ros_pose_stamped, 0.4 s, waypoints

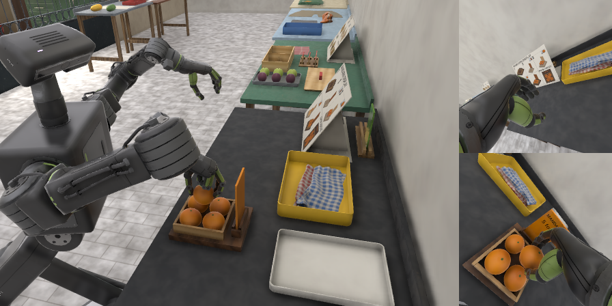R 367 -1 131, -2 -8 -100, 100 -10 -1, 50, tips 15 13 124, 24 78 126, 7 78 125, -10 42 56, -22 41 51. L 391 359 285, 30 6 -95, -94 -16 -31, 42, tips 15 -18 125, 21 -75 125, 4 -75 125, -12 -75 121, -28 -78 109. Base. Camera 407 -777 711, 4 86 -51, 100 -6 -2
right_pose: {position: {x: 0.3667, y: -0.0006, z: 0.1314}, orientation: {x: 0.739, y: 0.672, z: -0.036, w: 0.023}}
right_gripper: {position: 0.0498}
right_thumb: {thumb_x: 0.0152, thumb_y: 0.0133, thumb_z: 0.1242}
right_index: {index_x: 0.0237, index_y: 0.0779, index_z: 0.1256}
right_middle: {middle_x: 0.0066, middle_y: 0.0782, middle_z: 0.1253}
right_ring: {ring_x: -0.0100, ring_y: 0.0421, ring_z: 0.0560}
right_little: {little_x: -0.0218, little_y: 0.0413, little_z: 0.0508}
left_pose: {position: {x: 0.3914, y: 0.3594, z: 0.2845}, orientation: {x: -0.757, y: 0.635, z: -0.099, w: 0.121}}
left_gripper: {position: 0.0417}
left_thumb: {thumb_x: 0.0151, thumb_y: -0.0185, thumb_z: 0.1247}
left_index: {index_x: 0.0213, index_y: -0.0751, index_z: 0.1254}
left_middle: {middle_x: 0.0043, middle_y: -0.0752, middle_z: 0.1253}
left_ring: {ring_x: -0.0125, ring_y: -0.0753, ring_z: 0.1213}
left_little: {little_x: -0.0277, little_y: -0.0778, little_z: 0.1090}
base: {forward: 0.0000, left: 0.0000, turn_left: 0.000}

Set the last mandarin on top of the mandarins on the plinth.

right_pose: {position: {x: 0.3655, y: 0.0086, z: 0.1312}, orientation: {x: 0.739, y: 0.673, z: -0.034, w: 0.023}}
right_gripper: {position: 0.0350}
right_thumb: {thumb_x: 0.0162, thumb_y: 0.0346, thumb_z: 0.1212}
right_index: {index_x: 0.0226, index_y: 0.0664, index_z: 0.1241}
right_middle: {middle_x: 0.0064, middle_y: 0.0677, middle_z: 0.1229}
right_ring: {ring_x: -0.0101, ring_y: 0.0424, ring_z: 0.0558}
right_little: {little_x: -0.0214, little_y: 0.0413, little_z: 0.0507}
left_pose: {position: {x: 0.3914, y: 0.3589, z: 0.2848}, orientation: {x: -0.757, y: 0.635, z: -0.100, w: 0.118}}
left_gripper: {position: 0.0416}
left_thumb: {thumb_x: 0.0152, thumb_y: -0.0179, thumb_z: 0.1244}
left_index: {index_x: 0.0213, index_y: -0.0749, index_z: 0.1252}
left_middle: {middle_x: 0.0034, middle_y: -0.0753, middle_z: 0.1252}
left_ring: {ring_x: -0.0124, ring_y: -0.0753, ring_z: 0.1212}
left_little: {little_x: -0.0276, little_y: -0.0779, little_z: 0.1088}
base: {forward: -0.0002, left: -0.0003, turn_left: 0.000}
